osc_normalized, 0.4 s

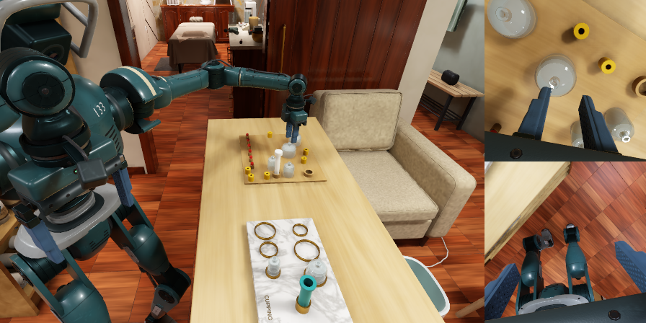R 341 -142 331, 0 0 -100, 0 -100 0, 110. L 383 635 100, -1 1 -100, 74 -67 -1, 34. Base. Camera 667 -290 637, -39 72 -57, 88 48 0

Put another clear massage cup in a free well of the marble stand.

[0.000, 0.000, 0.000, 0.000, 0.000, 0.000, -1.00, -0.041, 0.074, -0.057, 0.000, 0.000, 0.000, 0.39, 0.000, 0.000, 0.000]
